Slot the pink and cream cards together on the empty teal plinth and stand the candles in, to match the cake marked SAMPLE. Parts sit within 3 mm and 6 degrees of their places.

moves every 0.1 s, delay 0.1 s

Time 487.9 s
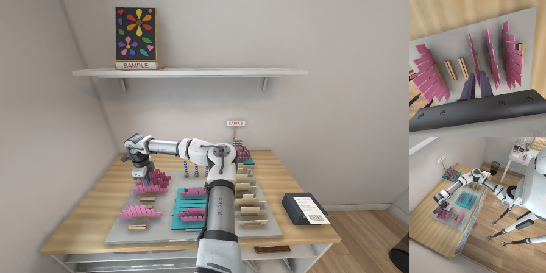C529 R433629369500600500498500600012e516565333

hold
R500500500500500500488
hold
hold
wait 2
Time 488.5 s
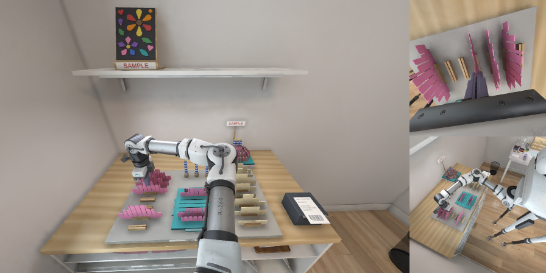C529 R433629369500600501498499600001e516565333

R500494500
R501487500
R506477497
R514472494
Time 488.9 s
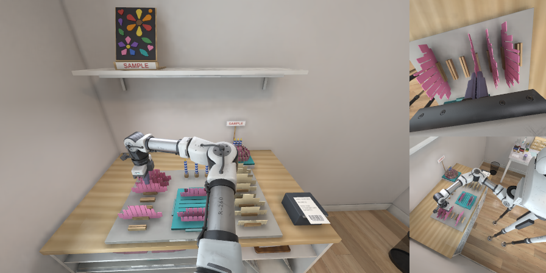C529 R434626369500600501498499600000e516563333

R528474488
R541480482
R549488478
R552492477499500499500
